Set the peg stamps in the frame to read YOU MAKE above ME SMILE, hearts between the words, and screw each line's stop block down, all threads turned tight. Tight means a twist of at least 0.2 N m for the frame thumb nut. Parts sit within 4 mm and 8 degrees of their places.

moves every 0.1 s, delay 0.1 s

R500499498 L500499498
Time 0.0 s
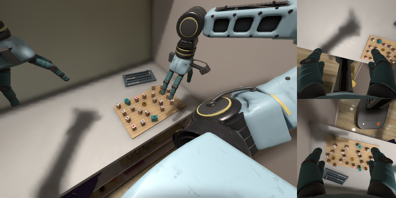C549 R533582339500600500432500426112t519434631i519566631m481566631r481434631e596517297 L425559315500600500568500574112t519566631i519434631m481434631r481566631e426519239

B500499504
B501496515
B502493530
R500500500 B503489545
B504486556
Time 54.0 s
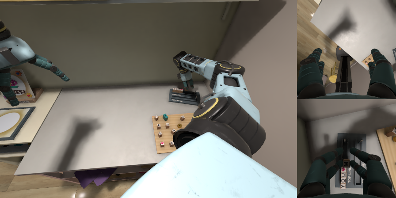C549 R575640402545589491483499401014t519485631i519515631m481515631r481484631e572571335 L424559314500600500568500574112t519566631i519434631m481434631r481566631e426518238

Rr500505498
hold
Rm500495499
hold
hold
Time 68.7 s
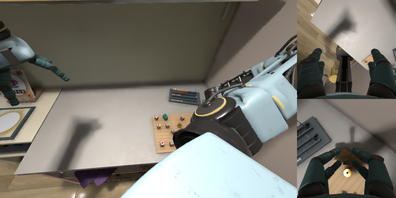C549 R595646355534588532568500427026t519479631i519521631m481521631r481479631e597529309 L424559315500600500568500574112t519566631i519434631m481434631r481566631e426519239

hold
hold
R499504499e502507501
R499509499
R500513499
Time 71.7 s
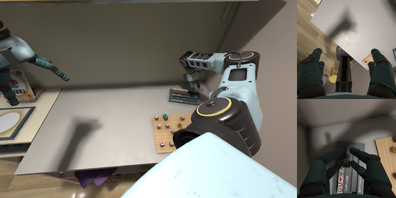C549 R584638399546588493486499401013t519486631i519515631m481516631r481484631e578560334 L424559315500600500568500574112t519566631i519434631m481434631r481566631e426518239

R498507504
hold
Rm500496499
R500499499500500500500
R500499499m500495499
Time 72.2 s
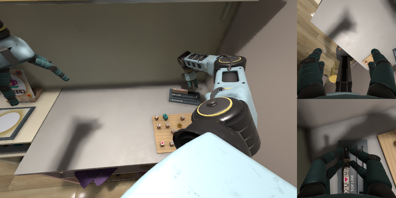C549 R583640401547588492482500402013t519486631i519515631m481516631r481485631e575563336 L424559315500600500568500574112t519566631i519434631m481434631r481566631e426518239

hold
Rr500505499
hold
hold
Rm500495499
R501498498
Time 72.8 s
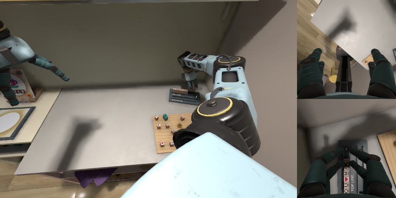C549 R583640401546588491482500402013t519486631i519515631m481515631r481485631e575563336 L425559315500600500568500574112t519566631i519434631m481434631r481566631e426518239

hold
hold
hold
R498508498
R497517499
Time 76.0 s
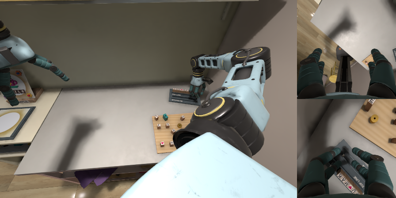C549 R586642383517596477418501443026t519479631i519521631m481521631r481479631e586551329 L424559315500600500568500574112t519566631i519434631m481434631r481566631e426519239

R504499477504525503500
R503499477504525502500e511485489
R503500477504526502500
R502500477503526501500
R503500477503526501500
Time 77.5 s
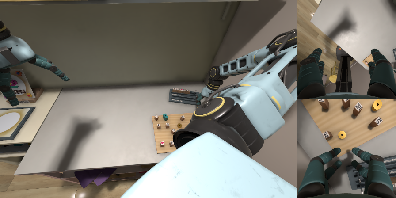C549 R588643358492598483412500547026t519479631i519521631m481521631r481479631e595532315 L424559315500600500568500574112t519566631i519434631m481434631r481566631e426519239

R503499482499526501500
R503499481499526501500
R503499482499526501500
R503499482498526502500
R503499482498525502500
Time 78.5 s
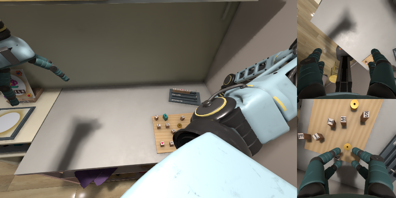C549 R591642345477597491465500594026t519479631i519521631m481521631r481479631e598527305 L424559315500600500568500574112t519566631i519434631m481434631r481566631e426519239

R505502483499525504500e512506477
R504505485499524504500e512509478
R503510489499518503500e509511486
R502512493500511502500
R501509496
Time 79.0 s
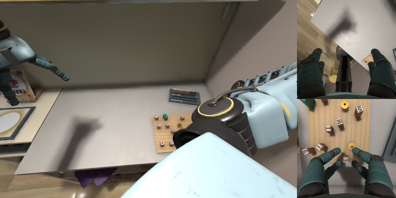C549 R592645341471596498494500600026t519479631i519521631m481521631r481479631e602530298 L424559315500600500568500574112t519566631i519434631m481434631r481566631e426519240

R500505498500502500500
hold
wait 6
R500500499
hold
hold
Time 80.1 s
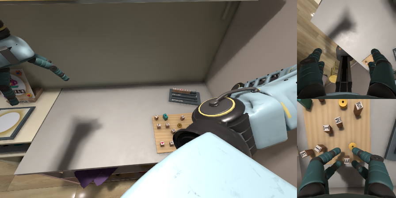C549 R592646340471596498496500600026t519479631i519521631m481521631r481479631e603531298 L424559315500600500568500574112t519566631i519434631m481434631r481566631e426519240

hold
R500504499
R500509499500501500500
R500513499
R500514499t500505500i500494500m500496500r500505500
R500511499
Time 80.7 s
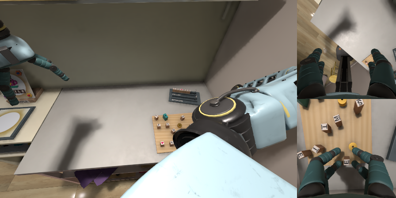C549 R592650340470596498497501600023t519480631i519520631m481520631r481480631e603533299 L424558315500600500568500574112t519566631i519434631m481434631r481566631e426519240

R500508499t500505500m500496500
Rt500502500i500497499
Rt500505498i500492497m500493498r500507498
Rt500507497i500488495m500488496r500512496
R500498499t500507498i500489496
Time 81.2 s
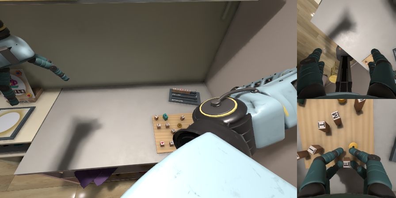C549 R592652341471596499497500600005t519488629i519509629m481515631r481485631e603535300 L424559315500600500568500574112t519566631i519434631m481434631r481566631e426519239

R500492499500499500500t500497501i500505502m500499500r500500501
R500484500500496500500m500500501
R499472503501490500500t500495502m500499501
R498462506500483500500
R497463510500478500500r500502499
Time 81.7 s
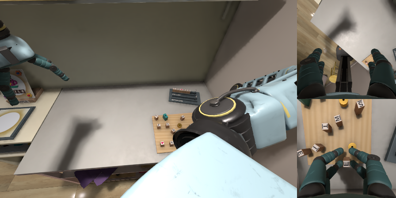C549 R592645342471596496488500599012t519485631i519514631m481516632r481484632e602531298 L424558315500600500568500574112t519566631i519434631m481434631r481566631e426519239

R497470513500476500500
R497481515500475501500m500498499
R498490515500475501500m500497499r500502499
R498496515500474500500
R497499515500474500500m500497499r500503499
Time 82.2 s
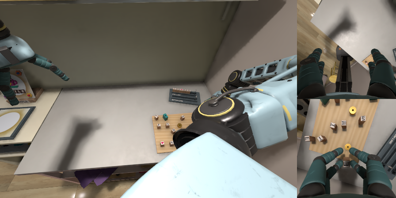C549 R591637347474595486454500589013t519485631i519514631m481516632r481484631e602530300 L424559315500600500568500574112t519566631i519434631m481434631r481566631e426519239

R497499515500474500500
R497499515500475500500
R498499515500475500500
R499499515500475500500m500497498
R499499515501474500500m500496498r500504499
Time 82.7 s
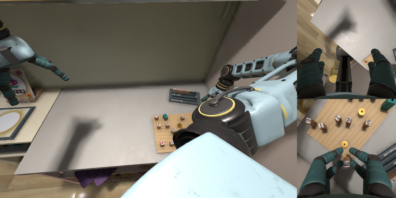C549 R590637354480595477426500567013t519485631i519514631m481516631r481484631e600535307 L424559315500600500568500574112t519566631i519434631m481434631r481566631e426519239

R499499516501474500500
R498500516501474500500
R498500516500475500500r500504498
R499499516500475500500
R499499516500475499500r500505498
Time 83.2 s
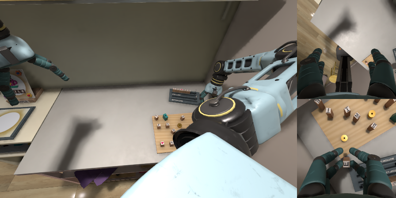C549 R590637361489595472407500536013t519485631i519514631m481515631r481484631e598539313 L424558315500600500568500574112t519566631i519434631m481434631r481566631e426519239

R499499517501474499500
R499499517501474500500
R499499517500475500500m500496499
R499499517500475500500r500505499
R499500517500475500500
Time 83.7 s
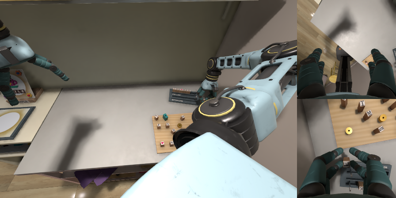C549 R590637368499595470400500501013t519485631i519514631m481516631r481485631e595544319 L424558315500600500568500574112t519566631i519434631m481434631r481566631e426519239

R499499517501474500500
R499499518501474500500m500495499
R499499518501474500500
R499499518500475499500
R499499518500475499500
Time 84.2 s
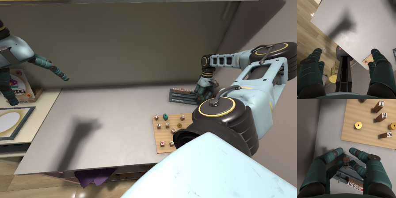C549 R590637376510595472406500466013t519485631i519514631m481516631r481485631e591548324 L424558315500600500568500574112t519566631i519434631m481434631r481566631e426518239

R498499518500474500500
R499499519501474500500
R499499519501474500500m500494498r500505498
R499499519501475500500
R499499519501475500500
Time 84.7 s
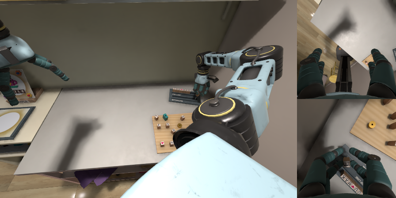C549 R590637384519596477424500435013t519485631i519514631m481515631r481485631e588551327 L424558315500600500568500574112t519566631i519434631m481434631r481566631e426518239

R498499519500474500500r500506498
R498499520500474499500
R497499520500474499500
R497499520501475500500
R497500519501475500500
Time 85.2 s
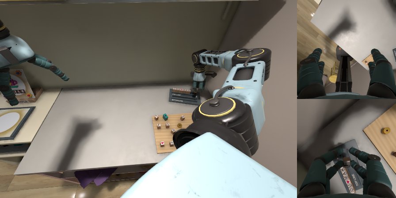C549 R589637393526595485452499412013t519485631i519514631m481515631r481485631e584554330 L424558315500600500568500574112t519566631i519434631m481434631r481566631e426518239

R498501519501475500500
R498503517501476500500
R499506512501482500500
R499508506501488500500
R500506502m500494497
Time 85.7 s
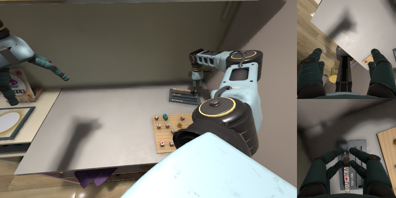C549 R588639400529596494480500402013t519485631i519514631m481515631r481485631e582557332 L424558315500600500568500574112t519566631i519434631m481434631r481566631e426518239

Rm500493497
hold
hold
R498509498
R497518499
R496523499r500507498
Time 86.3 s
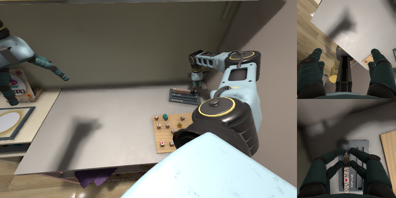C549 R588642400529596495482500402013t519485631i519514631m481515631r481485631e580558333 L424558315500600500568500574112t519566631i519434631m481434631r481566631e426518239

R497523499m500494498
R498519499500499500500
R499514498t500494500i500507500m500500499r500501499
R500508498m500501499r500499499
R500504498m500502499r500498499
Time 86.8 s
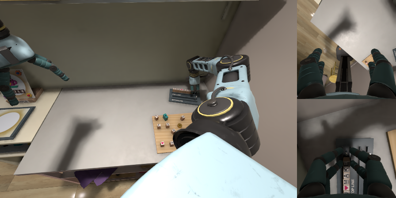C549 R587650400529596495482500402019t519482631i519517631m481516631r481484631e577562335 L424558315500600500568500574112t519566631i519434631m481434631r481566631e426518239

Rm500502499r500498499
Rm500503500r500497500
Rm500504501r500497501
Rr500497501
hold
hold
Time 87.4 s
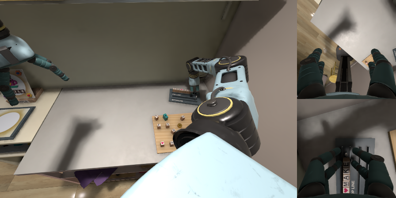C549 R587651400529596495483500402026t519479631i519521631m481521631r481479631e577563335 L424558315500600500568500574112t519566631i519434631m481434631r481566631e426518239

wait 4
R500492498
R500486497500499499500t500501500m500499500r500501500
R498481494500495497500t500504499i500494499m500494499r500506499
R496481488500491496500t500501500i500500501m500500501r500501500
R492485473499488495500i500499500m500500501
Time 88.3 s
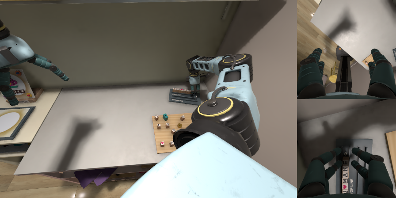C549 R587646399532595496487500401021t519481631i519518631m481518631r481482631e580559333 L424558315500600500568500574112t519566631i519434631m481434631r481566631e426518239

R489491456499487494500m500501500
R485495442499487494500
R483497433500487494500
R482498430500487495500e521474477
R482499429499486495500
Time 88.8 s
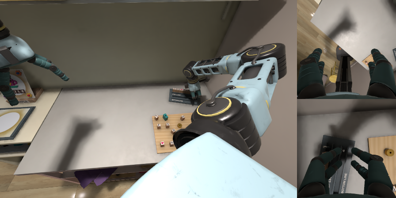C549 R581644379540591503506501400022t519480631i519519631m481519631r481481631e591547324 L424559315500600500568500574112t519566631i519434631m481434631r481566631e426518239

R482499428499486495500
R481500428500486495500
R481499428500487494500
R481500429500487494500
R482500433501487495500
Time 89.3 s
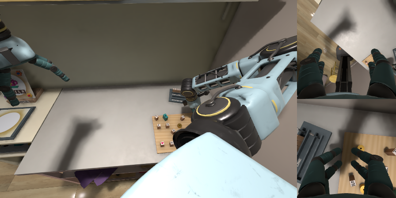C549 R574644351546588512525501403022t519480631i519519631m481519631r481481631e594540318 L424559315500600500568500574112t519566631i519434631m481434631r481566631e426519239

R485501440501488495500
R489503456501491497500
R493504472500494498500
R497504486
hold
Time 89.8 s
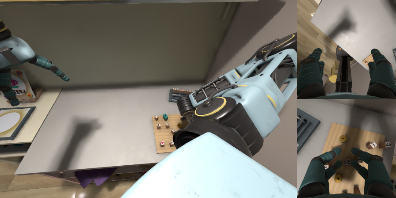C549 R570645335548585520537500407022t519480631i519519631m481519631r481481631e593541320 L425559315500600500568500574112t519566631i519434631m481434631r481566631e426519239

hold
hold
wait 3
R500500500
hold
hold
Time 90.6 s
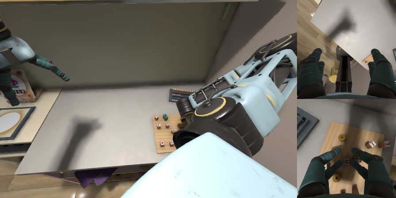C549 R570646334548585519537500407022t519480631i519519631m481519631r481481631e593541320 L424559315500600500568500574112t519566631i519434631m481434631r481566631e426519239

hold
R500505498
R500510498
R500514498
R500514499t500505500i500496500m500496500r500504500
R500511499t500503499i500496499m500496499r500505499
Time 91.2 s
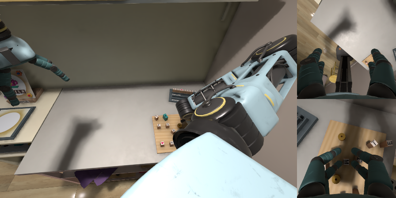C549 R570649334548585519537500407022t519481631i519519631m481519631r481481631e592544323 L424559315500600500568500574112t519566631i519434631m481434631r481566631e426519239

R500507499t500504500i500497500m500497500r500504500
R500504499t500503499i500497499m500497499r500504499
Rt500505498i500492497m500492497r500508497
Rt500507497i500489496m500488496r500512495
R500498499
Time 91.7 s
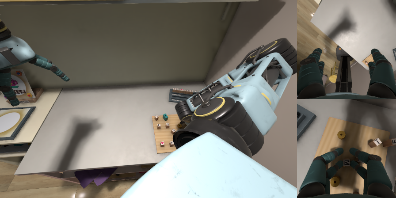C549 R570652334548585519537500407007t519488629i519511629m481516630r481485630e591545324 L424559315500600500568500574112t519566631i519434631m481434631r481566631e426519239

R500493499500501499500m500489496
R500485500500503499500t500501500i500498499
R499473502500509500500t500494503i500509504m500500501r500500501e508488487
R498465505500516500500
R498469508500522500500m500499501r500500501
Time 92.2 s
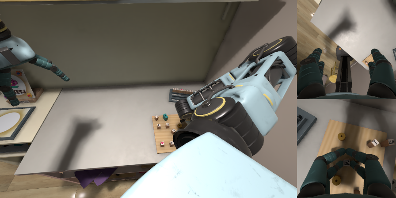C549 R570646335550585517532500405005t519488630i519509629m481516631r481485631e594542320 L424559315500600500568500574112t519566631i519434631m481434631r481566631e426519239

R497478510500524500500
R496488511500525500500
R496494512500526500500m500498500
R496497512500526500500r500502499
R496498512501526500500m500497499
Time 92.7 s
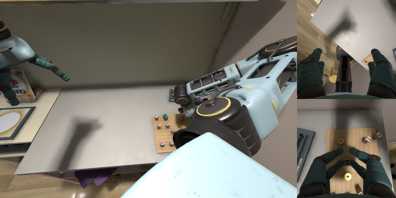C549 R569639339552585499498500400013t519485631i519514631m481516632r481484632e594542320 L424559315500600500568500574112t519566631i519434631m481434631r481566631e426519239

R496499511501525500500r500503499
R496499511500525500500
R496499511500525500500
R495499512500526500500r500503499
R495499512500526500500m500497499
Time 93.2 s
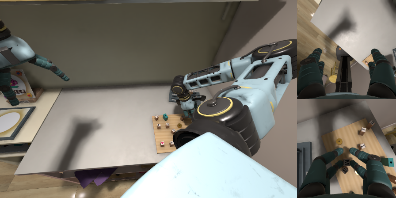C549 R567639344549585480463500407013t519485631i519514631m481515632r481484632e592546323 L424559315500600500568500574112t519566631i519434631m481434631r481566631e426519239

R495500512500526500500r500504499
R495499511500525500500m500497498
R495499511501525500500
R495499512501525500500r500504499
R495499512501525500500
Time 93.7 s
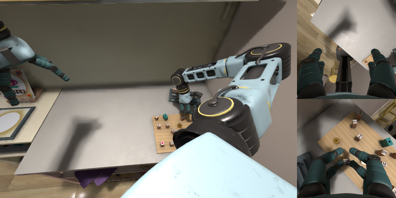C549 R565639349539585464433500426013t519485631i519514631m481516631r481484631e590549326 L425559315500600500568500574112t519566631i519434631m481434631r481566631e426519239

R495499512500526500500m500496499
R495499512500526500500
R495499512500525500500r500504498
R495499513500525500500
R495499512501525500500r500505498
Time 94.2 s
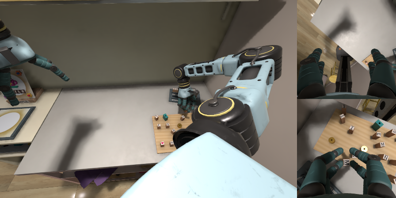C549 R562639354524585453411500455013t519485631i519514631m481516631r481485631e588551328 L424559315500600500568500574112t519566631i519434631m481434631r481566631e426519239

R495499513501526500500
R495499513501526500500m500495499
R494499513500526500500
R494500513500525500500
R494500513500525500500r500505499
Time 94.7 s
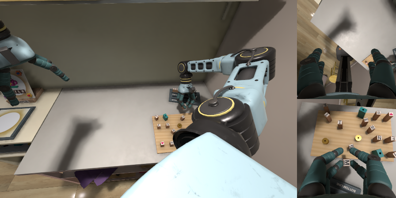C549 R559639360506585448401500489013t519485631i519514631m481516631r481485631e586553329 L424559315500600500568500574112t519566631i519434631m481434631r481566631e426519239

R495499513501525500500
R495499513501525500500m500495498
R495499513501526500500
R495499513500526500500m500494498
R495499514500526500500
